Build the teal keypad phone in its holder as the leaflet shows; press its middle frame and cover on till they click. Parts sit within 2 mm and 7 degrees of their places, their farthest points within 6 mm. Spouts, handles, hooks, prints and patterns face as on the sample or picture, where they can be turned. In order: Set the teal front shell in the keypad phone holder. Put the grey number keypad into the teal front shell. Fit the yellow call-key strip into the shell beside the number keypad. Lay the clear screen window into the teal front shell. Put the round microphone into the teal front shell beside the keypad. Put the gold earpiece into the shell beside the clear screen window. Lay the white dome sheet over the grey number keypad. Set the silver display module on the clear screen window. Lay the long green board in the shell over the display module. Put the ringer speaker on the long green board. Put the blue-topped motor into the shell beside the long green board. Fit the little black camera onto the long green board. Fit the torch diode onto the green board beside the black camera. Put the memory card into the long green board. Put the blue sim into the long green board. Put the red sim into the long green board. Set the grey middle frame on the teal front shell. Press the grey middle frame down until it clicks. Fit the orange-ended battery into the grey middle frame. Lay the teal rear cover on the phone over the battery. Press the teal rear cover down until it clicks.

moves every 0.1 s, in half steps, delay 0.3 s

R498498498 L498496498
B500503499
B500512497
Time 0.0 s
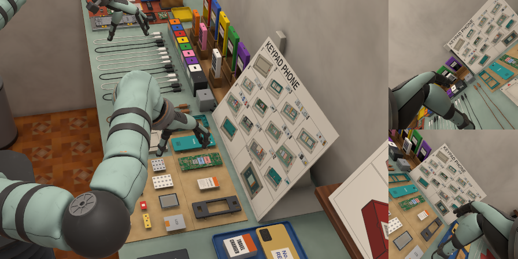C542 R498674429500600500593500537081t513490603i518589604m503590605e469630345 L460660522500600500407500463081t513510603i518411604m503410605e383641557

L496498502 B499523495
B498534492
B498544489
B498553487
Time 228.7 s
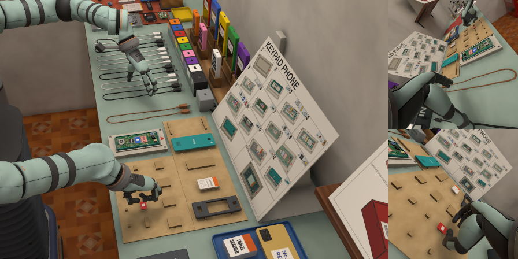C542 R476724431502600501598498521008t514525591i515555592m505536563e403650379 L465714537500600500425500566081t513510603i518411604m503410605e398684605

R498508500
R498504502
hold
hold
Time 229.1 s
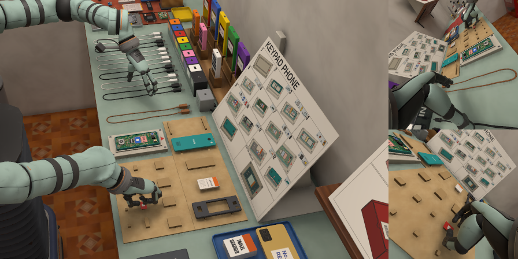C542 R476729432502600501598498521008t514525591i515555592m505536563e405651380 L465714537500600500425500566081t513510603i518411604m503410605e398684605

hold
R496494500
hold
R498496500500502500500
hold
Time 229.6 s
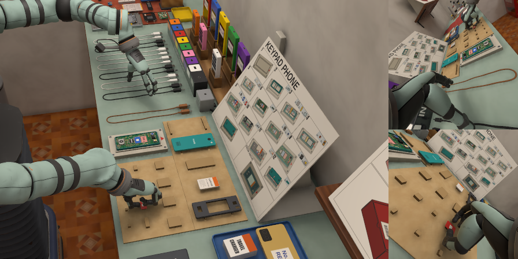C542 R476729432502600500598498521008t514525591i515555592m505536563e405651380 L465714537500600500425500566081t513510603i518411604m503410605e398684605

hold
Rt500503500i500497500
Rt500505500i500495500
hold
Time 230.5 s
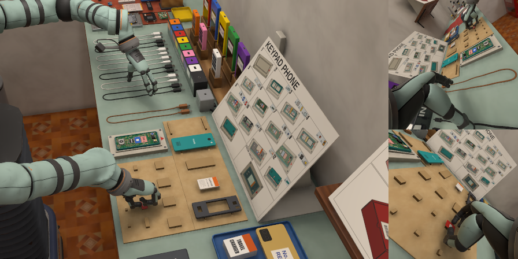C542 R476729432502600501598498521001t514529591i515550592m505536563e405651380 L465714537500600500425500566081t513510603i518411604m503410605e398684605

Rt500502501i500499501m500500501
Rt500503501i500497501
Rt500503501i500497501
Rt500504500i500496500
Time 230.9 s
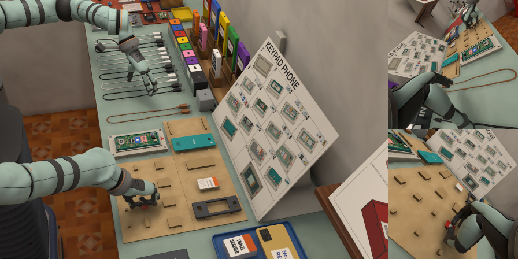C542 R476729432502600501598498521000t515530589i516546590m505536560e405651380 L465714537500600500425500566081t513510603i518411604m503410605e398684605

Rt500504500
Rt500504500
Rt500496500i499506500
Rt500490501i499511500
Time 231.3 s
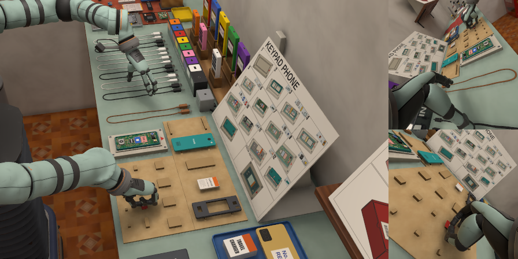C542 R476729432502600501598498521000t515533591i516544591m505536562e405651380 L465714537500600500425500566081t513510603i518411604m503410605e398684605

R498496502500498500500
R498494502t500491500
R498490500
R498482500t500499499
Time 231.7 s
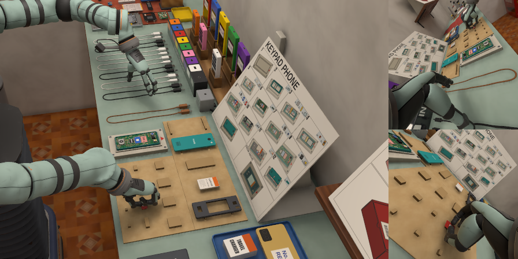C542 R476729432502600501598498521004t515527591i515552592m505536562e405651380 L465714537500600500425500566081t513510603i518411604m503410605e398684605

R496478500
R498474498
R500476496
R500486496
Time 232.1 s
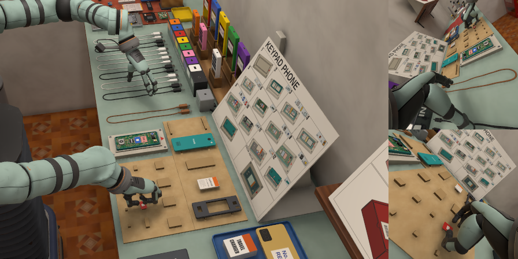C542 R476726432502600501598498521009t515523590i515554592m505536562e404650379 L465714537500600500425500566081t513510603i518411604m503410605e398684605

hold
hold
R496508504500490498500
R495518508500480498500
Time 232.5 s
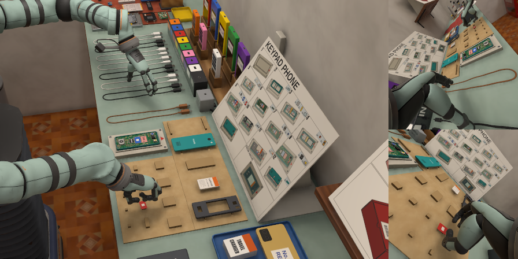C542 R476724431502600501598498521009t515524590i515554592m505536562e403650379 L465714537500600500425500566081t513510603i518411604m503410605e398684605

R497520506500484500500
R498514502
R498508500
R496504500
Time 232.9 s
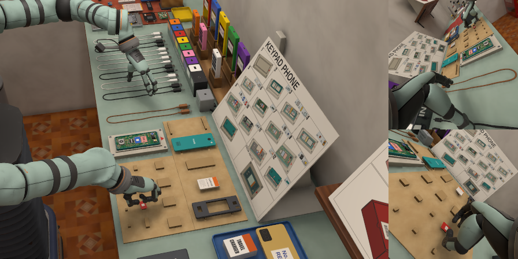C542 R476727432502600501595498531009t515524590i515554592m505536562e404651379 L465714537500600500425500566081t513510603i518411604m503410605e398684605

hold
R498496502
hold
hold
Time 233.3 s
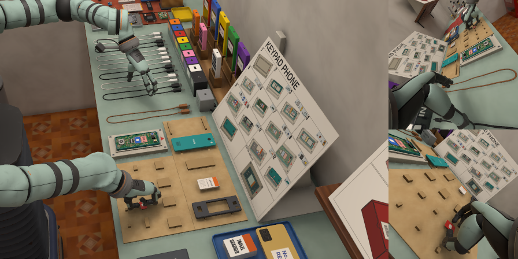C542 R476729432502600501595498531009t515524590i515554592m505536562e404651379 L465714537500600500425500566081t513510603i518411604m503410605e398684605

Rt500503500i500497500
Rt500505500i500495500
hold
Ri501495500
Rt500498500i500499500
Rt500500499i501497498m500500499
Rt500501498m500500497
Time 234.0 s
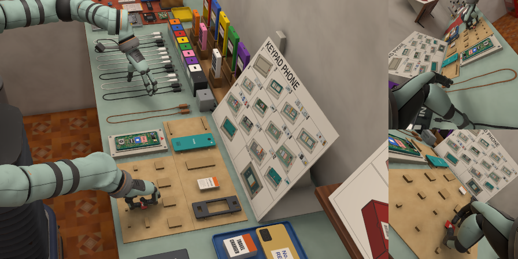C542 R476729432502600501595498531004t515527591i515551592m505536562e404651379 L465714537500600500425500566081t513510603i518411604m503410605e398684605

Rt500503498i500496498
Rm500500497
Rm500500497
hold
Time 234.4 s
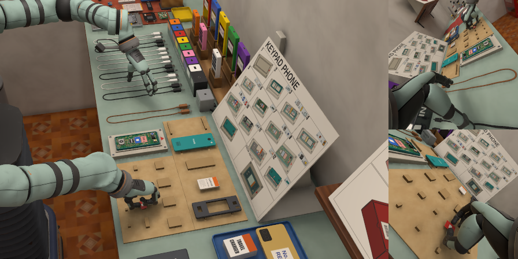C542 R476729432502600501595498531004t514526590i516549591m506536561e404651379 L465714537500600500425500566081t513510603i518411604m503410605e398684605

Rm500500497
R498494500
R498490500
R498482502
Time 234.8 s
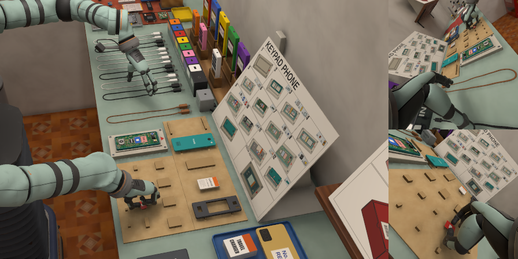C542 R476729432502600501595498531004t514526590i515549592m506536557e404651379 L465714537500600500425500566081t513510603i518411604m503410605e398684605

R497474506
R496464522498502500500
R494458545500504500500
R493470575500504498500
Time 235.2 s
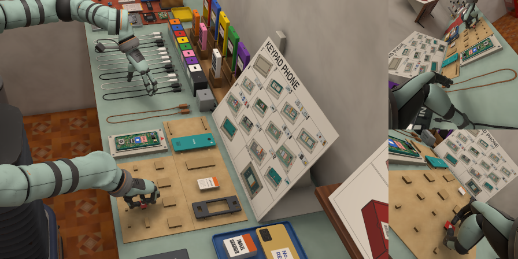C542 R476727432502600501595497531004t514526590i515549592m506536556e403650379 L465714537500600500425500566081t513510603i518411604m503410605e398684605

R490486597500504498500e567482550
R491494605500504500500e576482562
R491494607500504500500e576488570
R489496607500506500500e575490578
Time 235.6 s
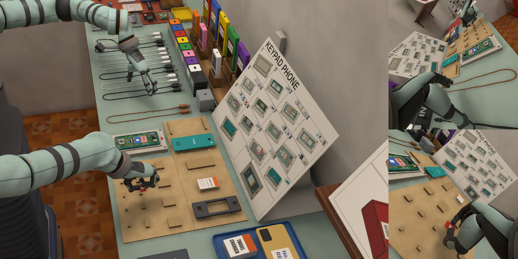C542 R475721445503600501596497529004t514526590i515549592m506536555e411648385 L465714537500600500425500566081t513510603i518411604m503410605e398684605

R489498605e570492584
R491502605502504498500
R491510601502504498500
R491516581500504498500
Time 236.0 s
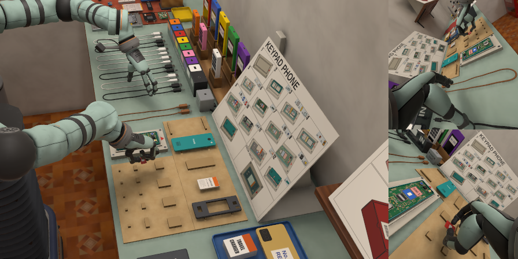C542 R473720468503600500597497525004t514526590i515549592m506536555e427645401 L465714537500600500425500566081t513510603i518411604m503410605e398684605

R493520555500504498500
R496510526
hold
R498498498502500500500
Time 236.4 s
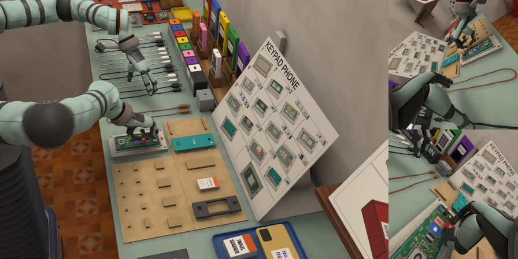C542 R472724488504600500598496522004t514526590i515549592m506536555e437646418 L465714538500600500425500566081t513510603i518411604m503410605e398684605

hold
hold
hold
hold
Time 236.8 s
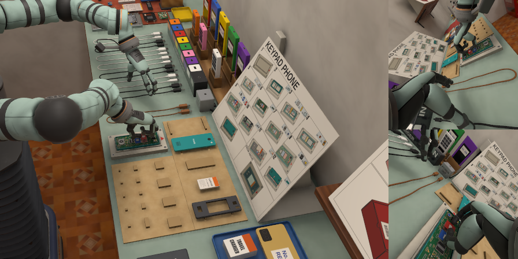C542 R472725490504600501598496521004t514526590i515549592m506536555e437647419 L465714537500600500425500566081t513510603i518411604m503410605e398684605

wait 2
R498498496500502500500
R500500496
R500502498500502500500
R498502498
hold
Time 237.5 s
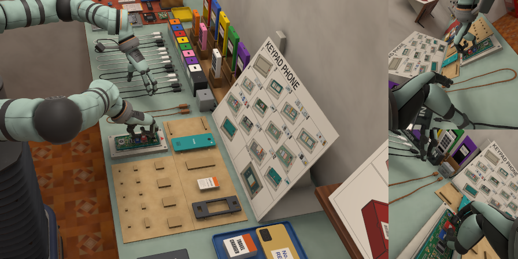C542 R472725490504600501598496520004t514526590i515549592m506536555e437647419 L465714537500600500425500566081t513510603i518411604m503410605e398684605

R498498500
hold
hold
Rt501503499i501497499
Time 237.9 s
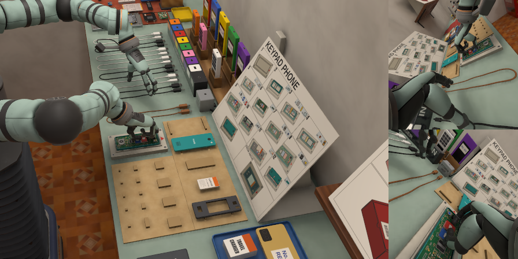C542 R472726490504600501598496519004t514526590i515549592m506536555e437648419 L465714537500600500425500566081t513510603i518411604m503410605e398684605

Rt500501500i500499500
Rt500499500i500501500
Rt500498500i500502500
hold
Rt500499500i500503500m500500503
Rt500501500i499503500m500500505
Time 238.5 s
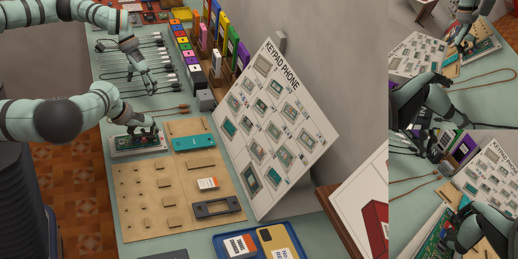C542 R472726490504600501598496519005t515525590i515550592m506536555e437648419 L465714537500600500425500566081t513510603i518411604m503410605e398684605

Rm500500505
Rm500500504
R498492500
R498486498
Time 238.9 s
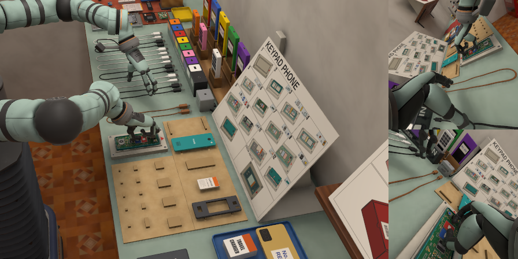C542 R472726490504600501598496519007t515525590i515553592m506536560e437648419 L465714537500600500425500566081t513510603i518411604m503410605e398684605

R498482496
R497480494
R499482492
R501486490
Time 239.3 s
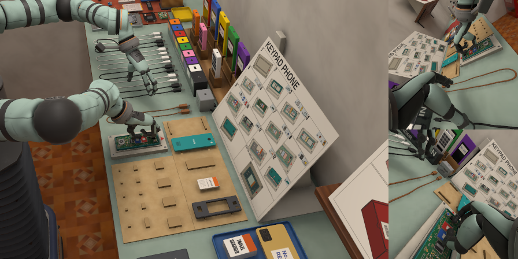C542 R472724489504600501598496519007t515525590i515554592m506536562e437646418 L465714537500600500425500566081t513510603i518411604m503410605e398684605

R499492492
R498496496
hold
hold
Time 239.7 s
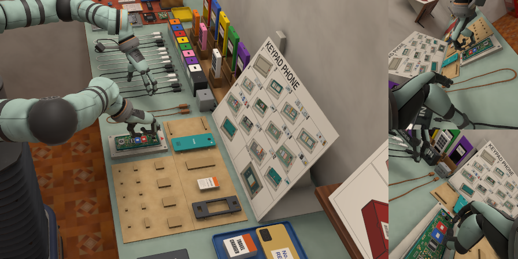C542 R472722488504600501598496519007t515525590i515554592m506536562e435645416 L465714537500600500425500566081t513510603i518411604m503410605e398684605

R507490489500516502500t500497501i500503500
R518484478500530502500t499491500i499508499
R529488465500536500500t498487501i498513499
R538494454500536500500t498486502i498513500
R542496448500536500500t498491500
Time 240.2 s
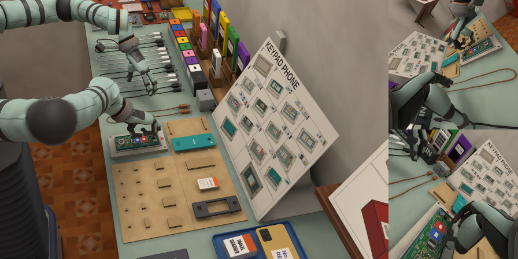C542 R474721486503600501599497511009t514524591i514555592m506536562e435644416 L465714537500600500425500566081t513510603i518411604m503410605e398684605

R542498448500536500500
R542498450500536500500t500499499i500501500
R542496450500536500500
R542496448500536498500
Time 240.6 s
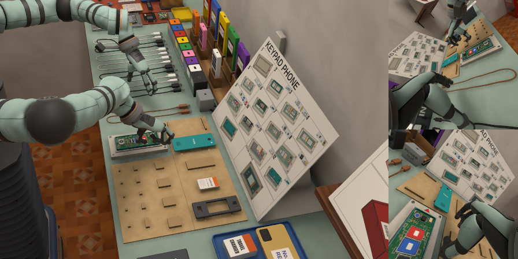C542 R483720476503600500599498484030t512510592i513569592m506536562e435645415 L465714537500600500425500566081t513510603i518411604m503410605e398684605

R542496450500536498500
R542496450500536500500
R542496450500536500500
R542498450500534498500
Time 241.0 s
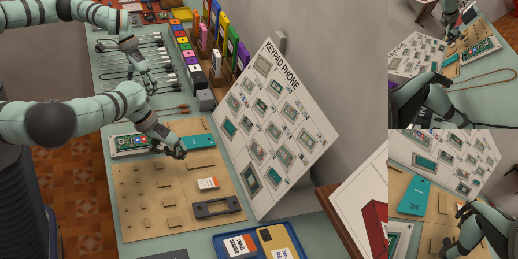C542 R492720464502600500590498457031t512509591i513570592m506536562e435646415 L465714537500600500425500566081t513510603i518411604m503410605e398684605

R540498448500534498500
R542496450500536498500
R542496450500536500500
R542496450500536500500
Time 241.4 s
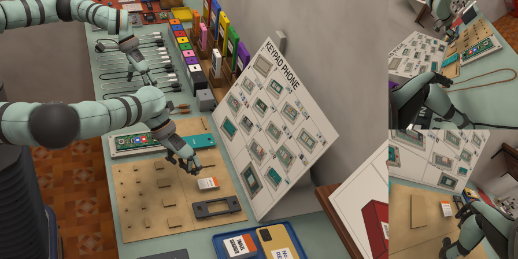C542 R502720453502600500576498434031t512509591i513570592m506536562e437648416 L465714537500600500425500566081t513510603i518411604m503410605e398684605

R542496450500536498500
R540496450500536498500
R538498452500534498500
R531508461500534498500
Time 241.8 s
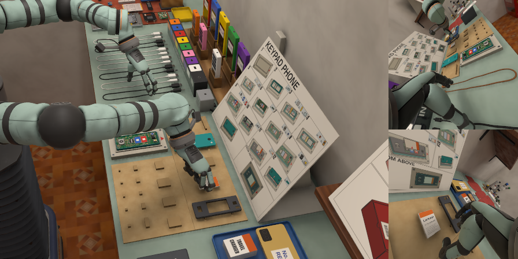C542 R512720442502600500554499416031t512509591i513570592m506536562e440652421 L465714537500600500425500566081t513510603i518411604m503410605e398684605

R520516474500532496500
R507512489500520498500
R500502498
hold
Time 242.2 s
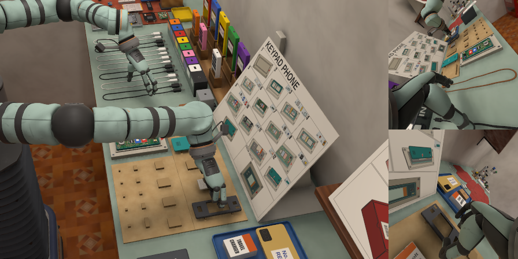C542 R520722432502600500530500405031t512509591i513570592m506536562e443660430 L465714537500600500425500566081t513510603i518411604m503410605e398684605

hold
hold
hold
R496508502
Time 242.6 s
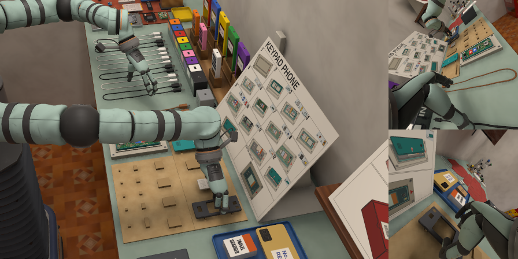C542 R521723432503600500524500403031t512509591i513570592m506536562e444661432 L465714537500600500425500566081t513510603i518411604m503410605e398684605

R494518505500502498500
R494518503
R496514500
R496508500
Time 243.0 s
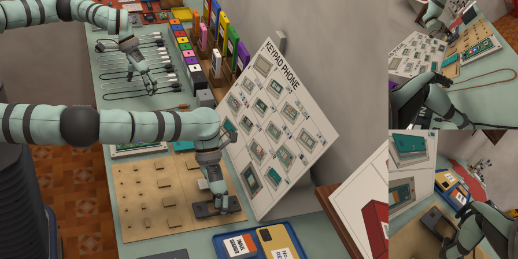C542 R521725432503600500524499403031t512509591i513570592m506536562e444663432 L465714537500600500425500566081t513510603i518411604m503410605e398684605

R496502500
hold
hold
hold
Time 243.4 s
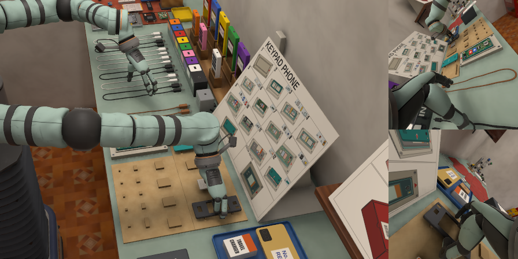C542 R522728432504600500523499403031t512509591i513570592m506536562e444665432 L465714537500600500425500566081t513510603i518411604m503410605e398684605

hold
hold
R494496501
hold
hold
Rt500502500i500498500
Rt501505500i501495500
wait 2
Rt500503499i500497499
Rt500504499i500496499m500500498
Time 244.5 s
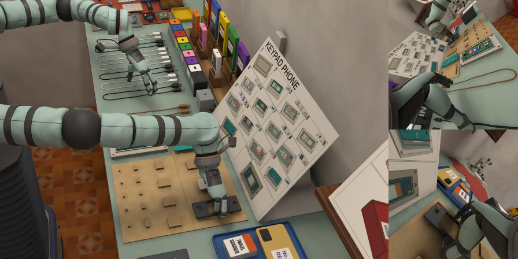C542 R521728432504600500523499403028t513511591i513567592m506536562e444664432 L465714537500600500425500566081t513510603i518411604m503410605e398684605

hold
Rt500505499m500500497
hold
Rm500500498
R496498498
hold
R496494498
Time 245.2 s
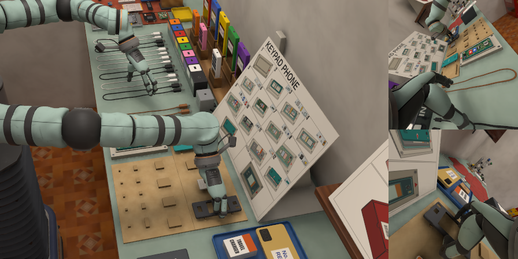C542 R521728432504600500524499403026t513513591i513567592m506536558e444664432 L465714537500600500425500566081t513510603i518411604m503410605e398684605

R496490498
R496484500i501494498m500501499
R492474503
R481462516
R467456531t500506499i501492498m500500498
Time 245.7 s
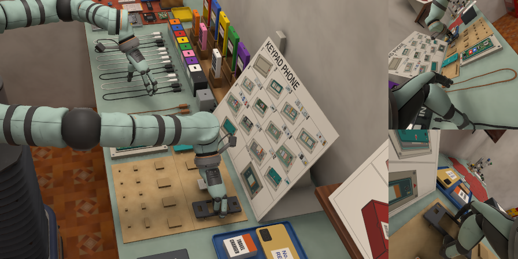C542 R521727432504600500523499403026t513513591i513567592m506537558e444664432 L465714537500600500425500566081t513510603i518411604m503410605e398684605

R446466553
R432480568t500508499i501491498m500500498
R426490573
R424496575t500508498m500500498
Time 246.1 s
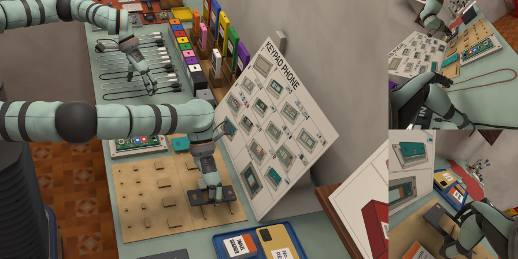C542 R515720439504600500524499403027t513513591i513567591m506537556e442655429 L465714537500600500425500566081t513510603i518411604m503410605e398684605

R426496575500500502500
R426496577
R424498577
R424498577
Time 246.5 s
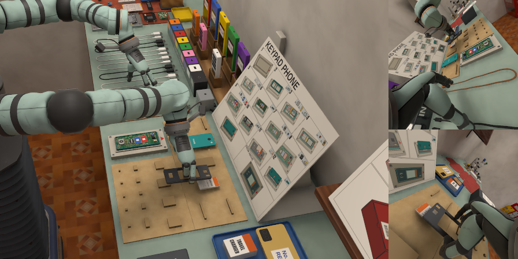C542 R499719455504600500524499403027t513513591i513567592m506537554e440648430 L465714537500600500425500566081t513510603i518411604m503410605e398684605

R426496577
R426498575
R426500575
R428504573
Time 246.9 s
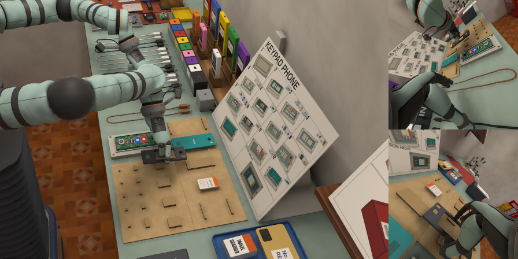C542 R483719472504600500524499403027t513513591i513567592m506537553e440645436 L465714537500600500425500566081t513510603i518411604m503410605e398684605

R443514559
R461520540
R479512518
R492502503
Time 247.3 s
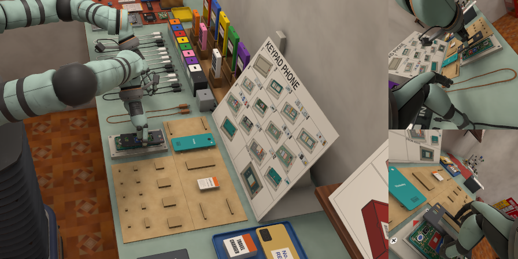C542 R468721487504600500524499403027t513513591i513567592m506537553e441645447 L465714538500600500425500566081t513510603i518411604m503410605e398684605

hold
hold
hold
hold
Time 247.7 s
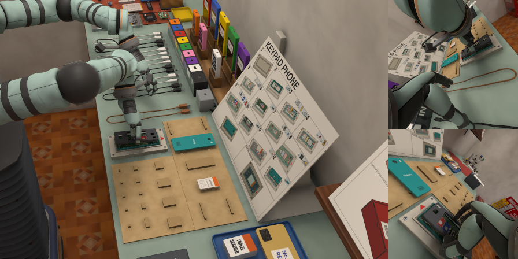C542 R466723489504600500524499403027t513513591i513567592m506537553e441646449 L465714537500600500425500566081t513510603i518411604m503410605e398684605

R500498500
R502498498
R500498498
hold
hold
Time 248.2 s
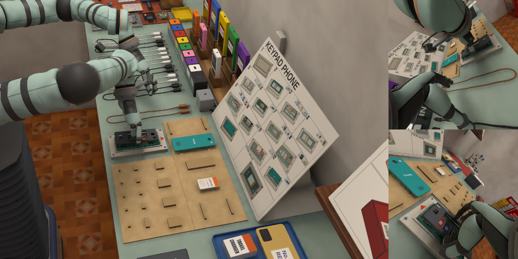C542 R466723489503600500524499403027t513513591i513567592m506537553e441647449 L465714538500600500425500566081t513510603i518411604m503410605e398684605

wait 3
R498500498501500494500
R498504500505498488500
R498508500503498490500
R498506498
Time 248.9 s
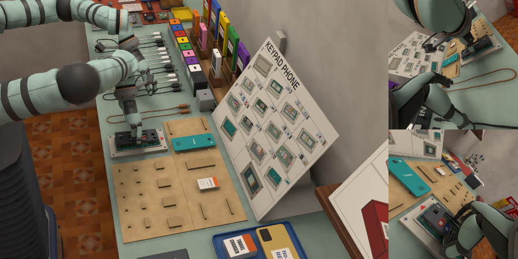C542 R466723489505600500524499403027t513513591i513567592m506537553e441647448 L465714538500600500425500566081t513510603i518411604m503410605e398684605

R500504498
hold
hold
R498498500
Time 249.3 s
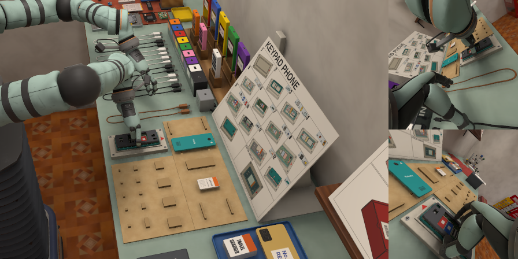C542 R467725489510600502524499403027t513513591i513567592m506537553e442648448 L465714538500600500425500566081t513510603i518411604m503410605e398684605

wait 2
Rt499506498i501493498m500501499
Rt500502500i501497500m500500499
Rt500499500i500501500m500499500
Rt499498500m500499501
Rt500498500i500502500
hold
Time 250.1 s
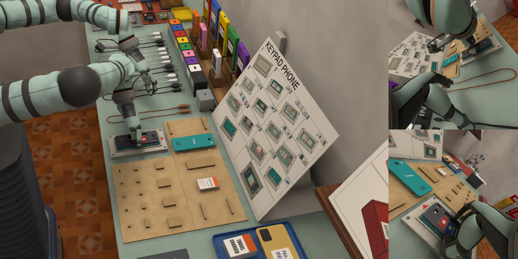C542 R467725490510600502524499403027t513513591i513567592m506537553e442648448 L465714538500600500425500566081t513510603i518411604m503410605e398684605

Rt500499500i500501500m500500503
Rt500499500m500500505
Rm500500505
Rm500500505
R498496498m500500504
R498492498
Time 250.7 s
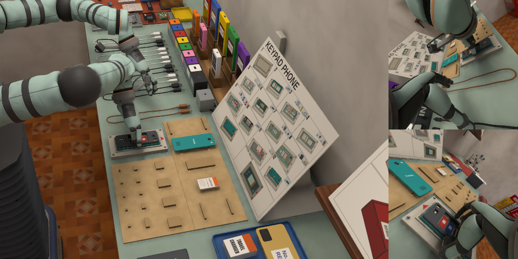C542 R467725490510600502524499403030t513510591i513569592m506536557e442648448 L465714538500600500425500566081t513510603i518411604m503410605e398684605

R498488498
R498488498
R498490498
hold
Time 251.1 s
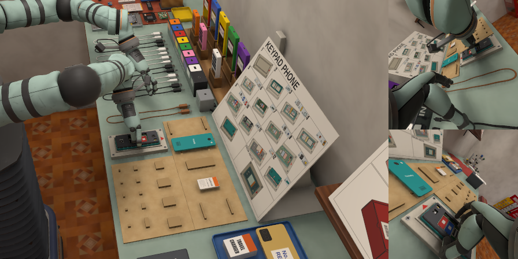C542 R467725489510600502524499403030t513510591i513569592m506536562e442647448 L465714538500600500425500566081t513510603i518411604m503410605e398684605

hold
R498496500
hold
hold
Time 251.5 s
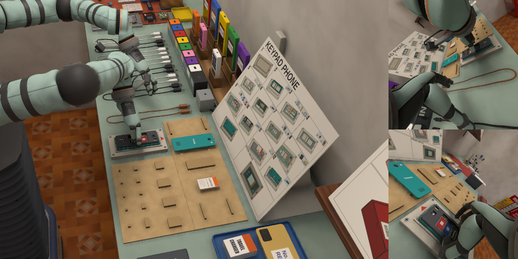C542 R467723490510600502524499403030t513510591i513569592m506536562e441647448 L465714538500600500425500566081t513510603i518411604m503410605e398684605

hold
R498498498500500502500t500503500i500496500
R498498498499500506500
R498498498499502506500t500505500i500495500
R498500498499500506500t501505500i501495500
R498500496497500506500t500501499i500498499
R498498498497500506500t500503499i500496499m500500499
